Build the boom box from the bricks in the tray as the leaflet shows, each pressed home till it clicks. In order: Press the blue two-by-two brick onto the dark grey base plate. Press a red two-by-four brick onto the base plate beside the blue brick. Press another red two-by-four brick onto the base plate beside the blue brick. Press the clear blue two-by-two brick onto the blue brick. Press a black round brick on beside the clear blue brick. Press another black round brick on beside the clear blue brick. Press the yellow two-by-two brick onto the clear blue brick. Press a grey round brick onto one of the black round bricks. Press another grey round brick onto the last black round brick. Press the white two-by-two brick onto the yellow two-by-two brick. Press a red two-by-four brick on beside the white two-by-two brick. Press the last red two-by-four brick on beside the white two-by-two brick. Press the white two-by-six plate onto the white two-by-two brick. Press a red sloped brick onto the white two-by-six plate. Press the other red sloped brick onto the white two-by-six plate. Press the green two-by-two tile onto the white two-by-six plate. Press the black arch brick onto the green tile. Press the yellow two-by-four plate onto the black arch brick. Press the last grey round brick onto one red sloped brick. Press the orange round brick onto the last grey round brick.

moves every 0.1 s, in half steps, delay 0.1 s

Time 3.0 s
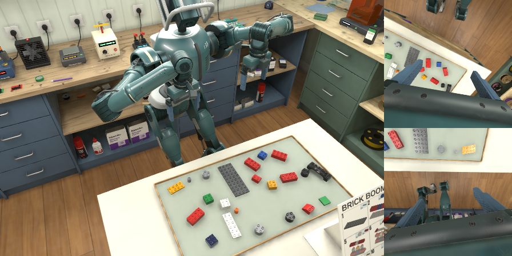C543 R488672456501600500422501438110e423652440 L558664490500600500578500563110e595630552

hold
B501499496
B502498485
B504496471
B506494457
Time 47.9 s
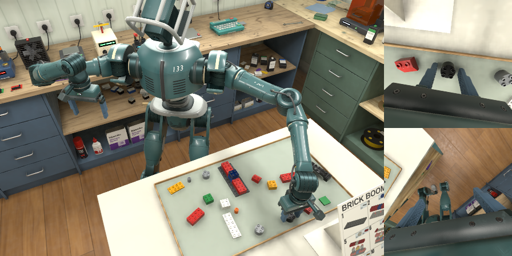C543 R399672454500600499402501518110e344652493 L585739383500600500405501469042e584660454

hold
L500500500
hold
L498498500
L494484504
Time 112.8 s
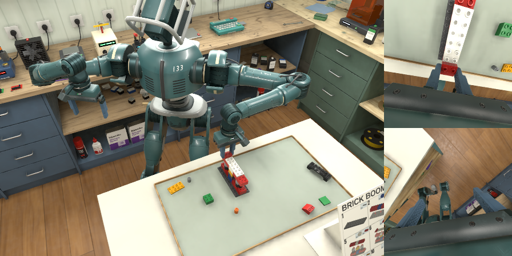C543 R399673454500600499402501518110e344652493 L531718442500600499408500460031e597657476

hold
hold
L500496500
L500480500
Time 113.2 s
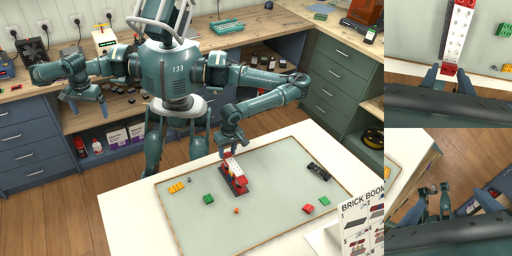C543 R399672454500600499402501518110e344652493 L531718442500600499408500460043e597657476

L502458498500502500500
L508440494500514498500
L514430489500528500500
L533442477500546500500
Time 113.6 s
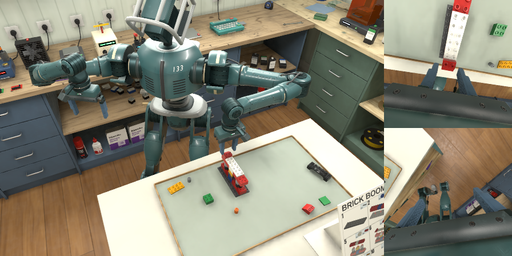C543 R399672454500600499402501518110e344652493 L532708441501600499405500468043e598656477

L551466466500560500504
L562490458500568500500
L566506455500570498500
L568516455500568498500
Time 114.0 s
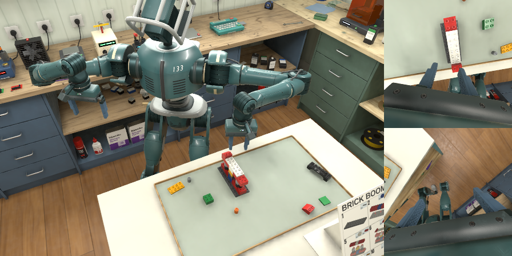C543 R399672454500600499402501518110e344652493 L544702433500600499401500513047e600658483

L566520457500568500500
L564524457500570500500
L564526457498570498500
L564526457498568498500
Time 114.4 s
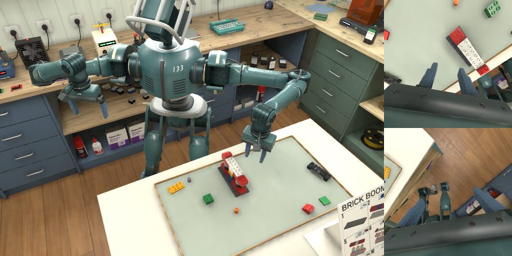C543 R399672454500600499402501518110e344652493 L558706423499600500421499561047e601659485

L564526457500568500500
L564526457500570500500
L564526457498570498500
L564528457498568498500
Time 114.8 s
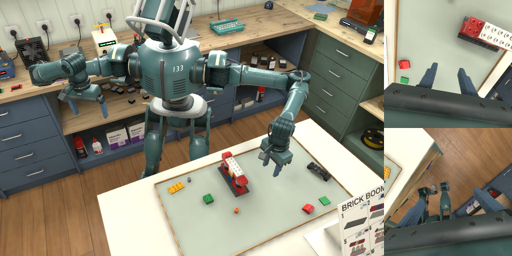C543 R399672454500600499402501518110e344652493 L573712414499600500462499593047e600659483

Re502500500 L564528457498568500500e493492478
L564526459500568500500e489490476
L564524457498568498500e489494470
L562528456498570498500e485496465
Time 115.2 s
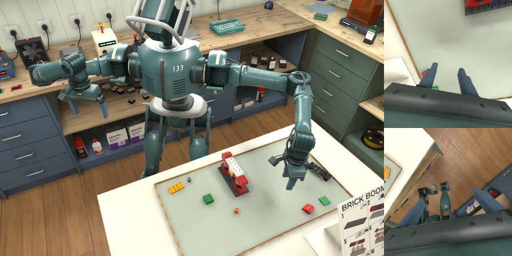C543 R399673454500600499402501518110e344652493 L587718405499600500513500599047e598658477

L562528456500570498500
L560530458500566500500
L554532464498562500500
L537530473498550498500
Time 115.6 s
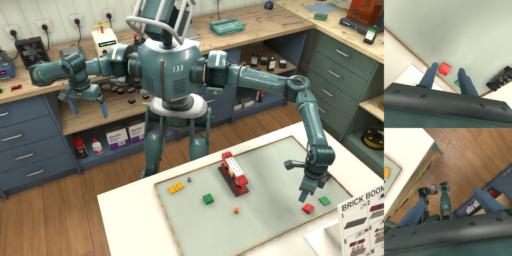C543 R399672454500600499402501518110e344652493 L601725395500600501560500580047e593658468

L521528485500536498500
L508516492500520500500
hold
L500500500
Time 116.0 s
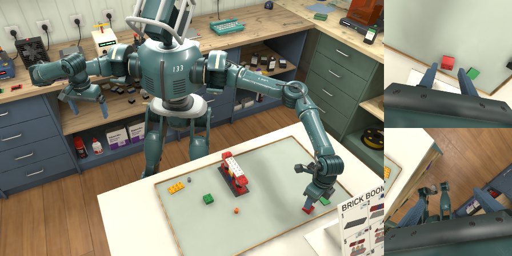C543 R399672454500600499402501518110e344652493 L605729392500600500577500564047e591659464

hold
L500504500
L498516500
L498530500
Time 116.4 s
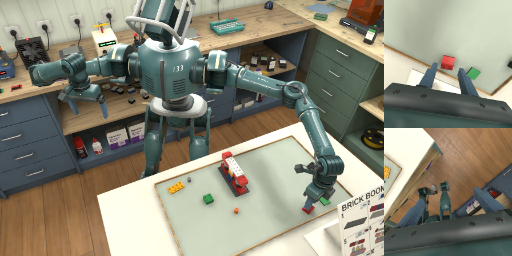C543 R399672454500600499402501518110e344652493 L605731392500600500577500564047e591660464

L500534500
L500534500
L500526500
L498518500500502500475
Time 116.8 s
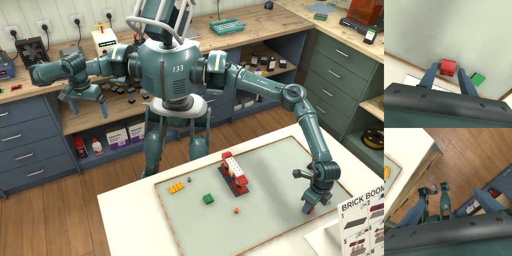C543 R399672454500600499402501518110e344652493 L605738392500600500577500564047e590662463

L500510500
hold
L500500500
hold
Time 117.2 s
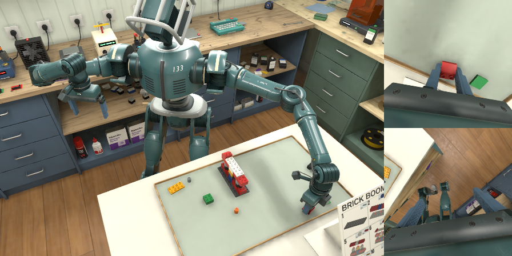C543 R399672454500600499402501518110e344652493 L605739392500600500577500563031e590663462

hold
L500496500
L494482502500498500500
L484466505500492500500
L472462509500468500500
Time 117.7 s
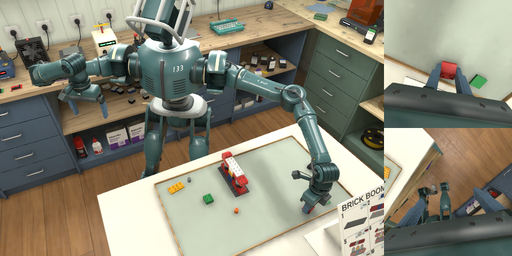C543 R399672454500600500402501518110e344652493 L604737393500600500576500564031e591661464

L459464512500442500500
L453470516500432500500
L451472516500432502500e509486520
L451474516500430502500
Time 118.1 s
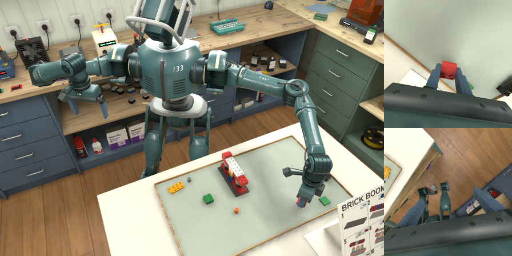C543 R399672454500600500402501518110e344652493 L595729396501600500543500590031e594658469

L449476516500430500500
L449478518502430500500
L451476518502432502500
L449476516500432502500
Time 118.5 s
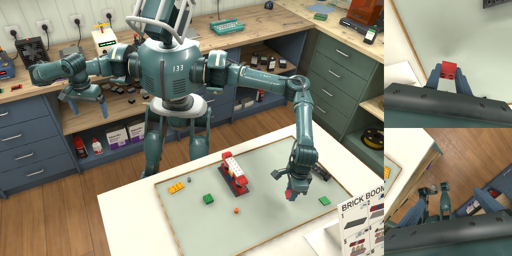C543 R399673454500600500402501518110e344652493 L584724399501600500491500600031e596657472

L449476516500430500500
L451478516500430500500
L449478516500430502500
L449478518502430502500
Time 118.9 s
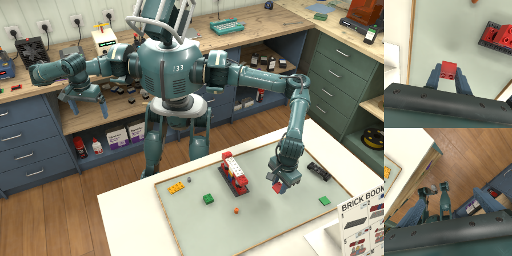C543 R399672454500600500402501518110e344652493 L572718403500600500442501581031e596657474

L449480516502432500500e496490496
L447484516500432500500e496488494
L447484518500430500500
L447488518500430500500
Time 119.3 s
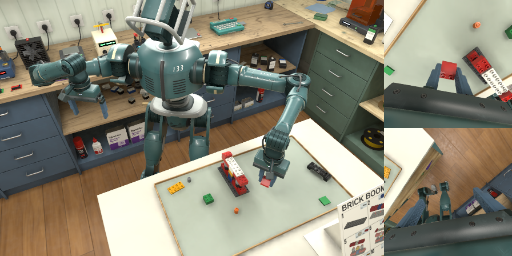C543 R399672454500600500402501518110e344652493 L561714407500600500409500541031e596655472

L445494518500430500500
L445500518502430502500
L447504518500432502500
L459514512500440500500
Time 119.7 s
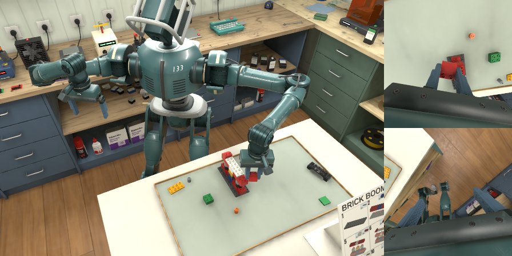C543 R399672454500600499402501518110e344652493 L549713410500600500401500488031e594654469

L474520509500452500500
L488516504500472500500
hold
Le500490502
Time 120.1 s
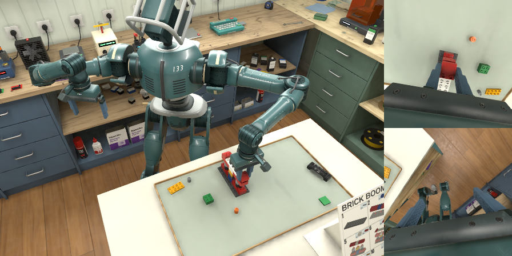C543 R399672454500600499402501518110e344652493 L544716412501600500408500460031e593655468

hold
L500498500
hold
hold
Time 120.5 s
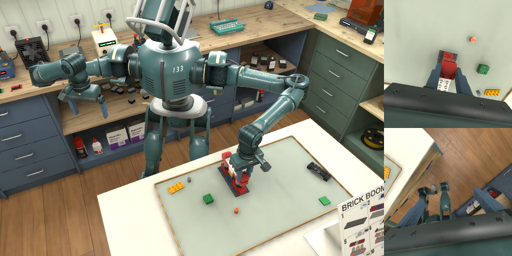C543 R399672454500600499402501518110e344652493 L544716412500600500408500460031e593654468

L500502502
hold
L500504502
L500506500
L500504502
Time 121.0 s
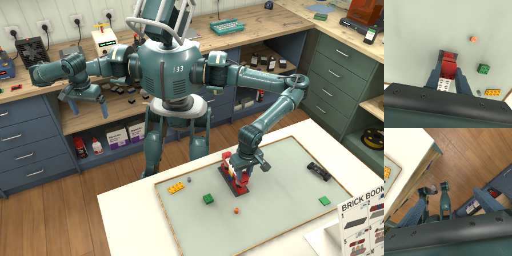C543 R399672454500600499402501518110e344652493 L544717412500600500408500460031e593654468

L500502502
hold
L500504500
L500516500
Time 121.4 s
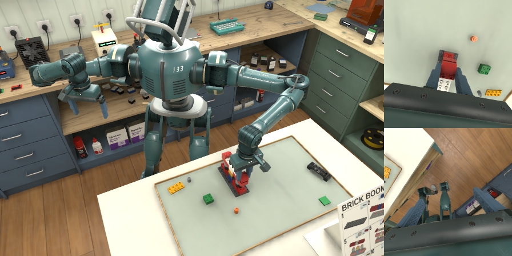C543 R399672454500600499402501518110e344652493 L544717413500600500408500460031e593654468

L500524500
L500522500
L500518500502500502500
hold
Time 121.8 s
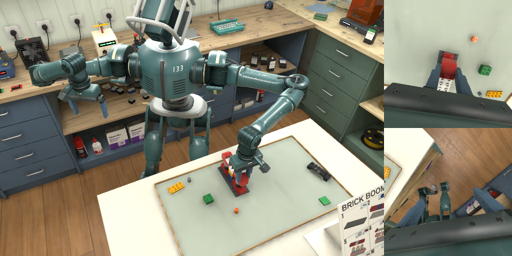C543 R399672455501600499402501518110e344652493 L544719413501600500408501460031e593654467

hold
L500510500
L500502500500500500515
L500500500500500500512
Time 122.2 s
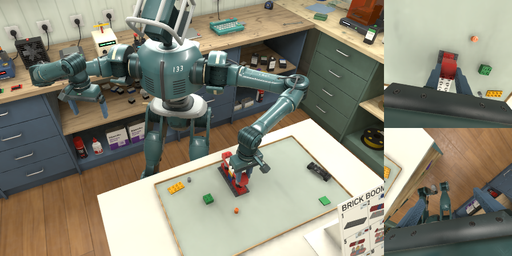C543 R399673454500600500402501518110e344652493 L544719413501600500408501460037e593654468

hold
hold
L500496500
L500482500
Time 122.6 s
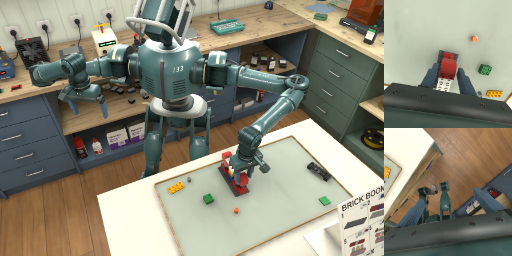C543 R399672454500600499402501518110e344652493 L544718413500600500408500460043e593654468

L500462500
L506440498
L520428497
L552442492
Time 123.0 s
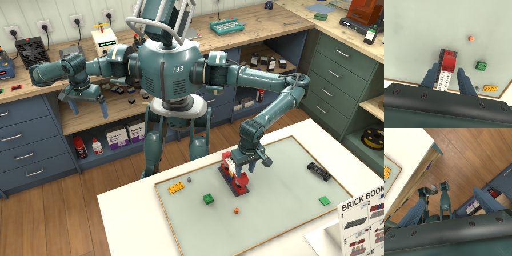C543 R399672454500600499402501518110e344652493 L546706412500600500408500460043e594653469

L587466488500500500504
L605494484
L611520485
L609534484
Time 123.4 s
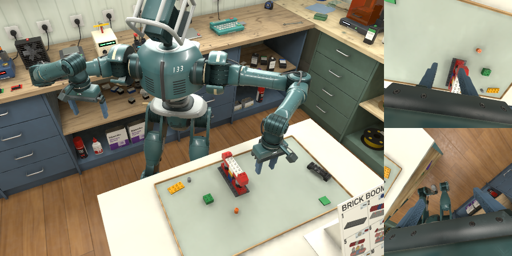C543 R399672454500600499402501518110e344652493 L567704409500600500408500460047e598656477

L609540484
L607542484
L607542484e500502504
L607542484e498496496
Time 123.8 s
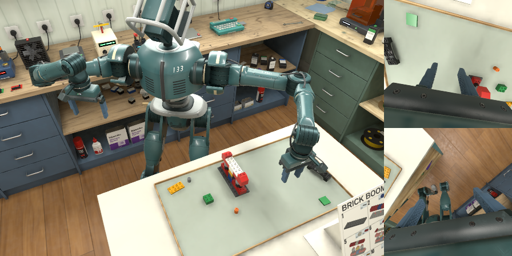C543 R399672454500600499402501518110e344652493 L591713406500600501408500460047e599658480

L605542484
L601542484
L593540486
L579536487
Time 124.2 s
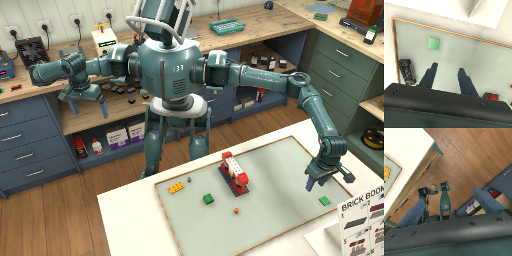C543 R399673454500600499402501518110e344652493 L614722403499600500408500460047e597658476

L563534489
L540532490
L522528493
L510516498
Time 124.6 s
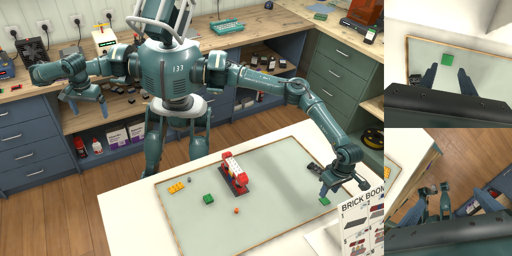C543 R399672454500600499402501518110e344652493 L624729402500600500408500460047e594660469

hold
hold
L498500498500502500500
hold
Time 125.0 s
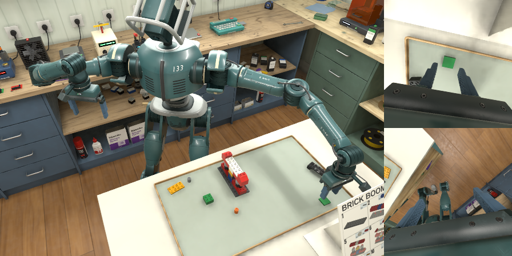C543 R399672454500600499402501518110e344652493 L624730402500600500408500461047e594660469

L500500500500500500500
L500502500
L500516500
L498532500
L498538502
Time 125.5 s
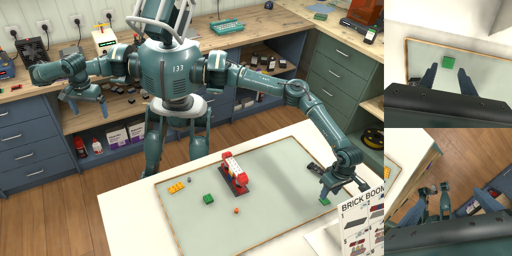C543 R399672454500600499402501518110e344652493 L624732402500600500408500461047e594661468

L498536502
L500526500
L500518500
L498510500
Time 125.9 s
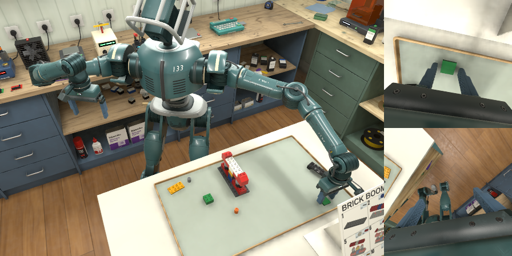C543 R399672454500600499402501518110e344652493 L624739402500600500408500461047e593663467

L498504500500500500475
L500502500
hold
hold
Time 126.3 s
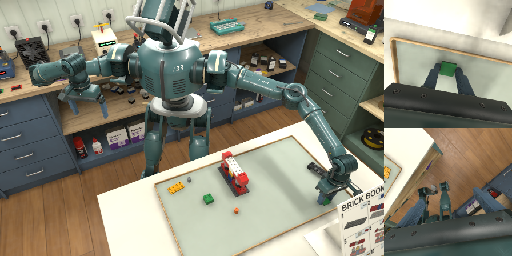C543 R399672454500600499402501518110e344652493 L623740402500600500408500461031e593663467

L500496500
L494482502
L484468505
L461460512
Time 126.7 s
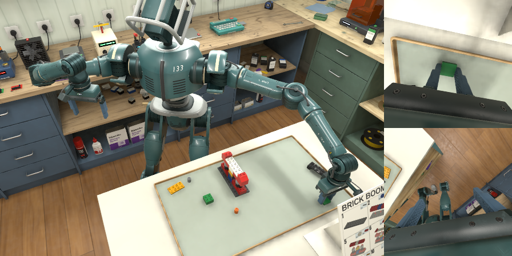C543 R399672454500600500402501518110e344652493 L622737402500600500408500461031e594662469

L439458520
L417460525
L401460530
L395460532
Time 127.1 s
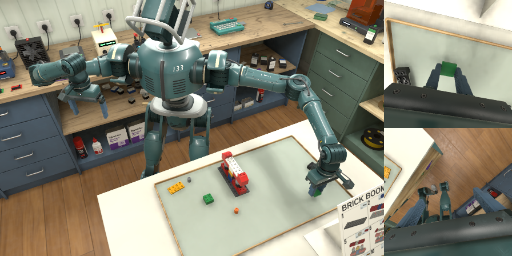C543 R399672454500600500402501518110e344652493 L607728407501600500408500461031e600660481

L395462532
L395462532
L393462532
L393462532
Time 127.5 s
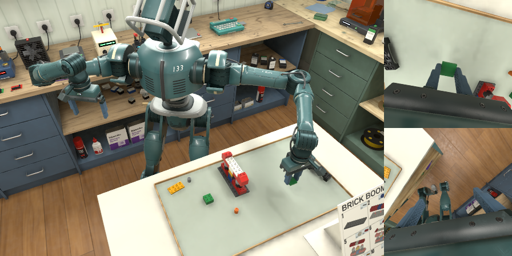C543 R399672454500600500402501518110e344652493 L584719413501600499408500461031e601660486

L393464532
L393466534
L391470534502498502500
Re502500500 L395478532e488480461
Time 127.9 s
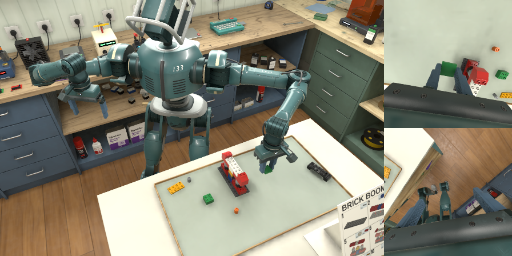C543 R399672454500600500402500518110e344652493 L560711421501600499408500461031e600659483

L403490528e484478459
L419506523e484480461
L437522519e485492465
L463530513
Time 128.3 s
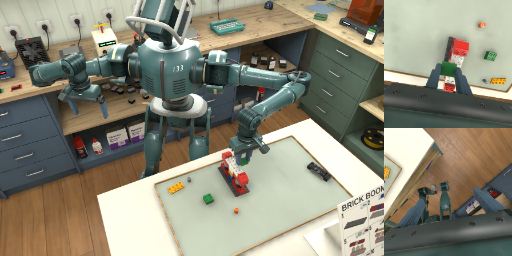C543 R399673454500600499402501518110e344652493 L540711426501600499408500460031e597655474

L488532504
L498520500
hold
hold
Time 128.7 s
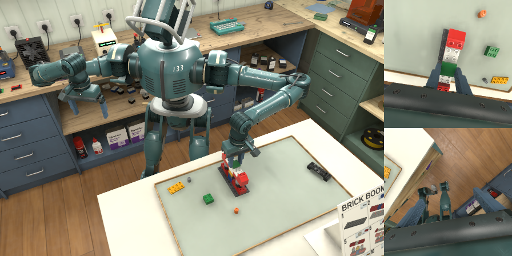C543 R399672454500600499402501518110e344652493 L537716427500600500408500460031e596656473

hold
L500516500
L500530500
L500524500
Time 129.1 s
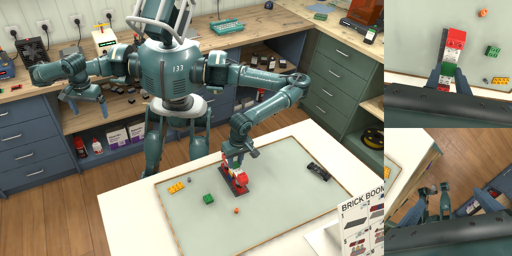C543 R399672454500600499402501518110e344652493 L537718427500600499408500460031e596656473

hold
hold
L502508500
L502502500502500500514
L500500500502500500512
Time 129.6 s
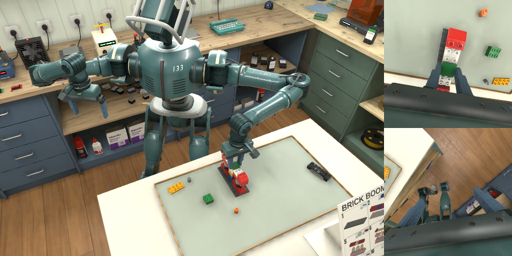C543 R399673454500600499402501518110e344652493 L537718427500600499408500460031e596656473

hold
L500498500
L500496500
L502482500
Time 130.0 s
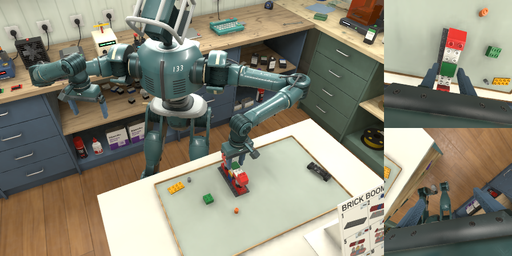C543 R399672454500600499402501518110e344652493 L537718427500600500408500460043e596656473

L508466500
L532460503
L560466504500496500500
L588484508500492500500
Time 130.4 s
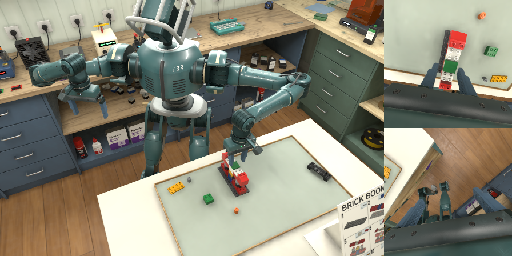C543 R399673454501600499402501518110e344652493 L542711428500600500408500460043e599657479

L606504510500492500504
L614516509500490498500
L614522509500490498500e509530570
L614524511500490498500e506530560
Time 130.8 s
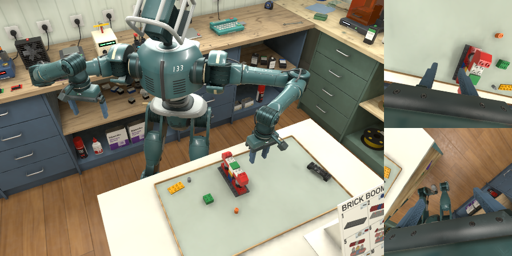C543 R399672454501600499402501518110e344652493 L566712430500600500412500453047e603663496

L614524511500490500500e502526552
L614526511500492500500
L614528509500490498500
L612526509500490498500
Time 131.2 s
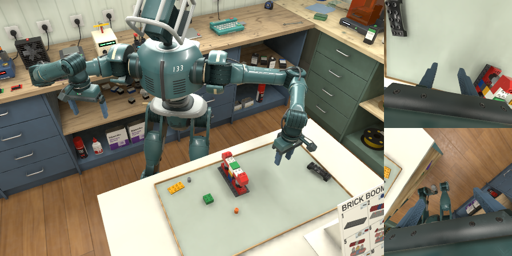C543 R399672454501600499402501518110e344652493 L591717432499600500415499447047e603667507

L612524509500490498500e499504516
L608524508498490498500e500504504
L600524508498492498500e500502498
L584524505500494498500e500498490
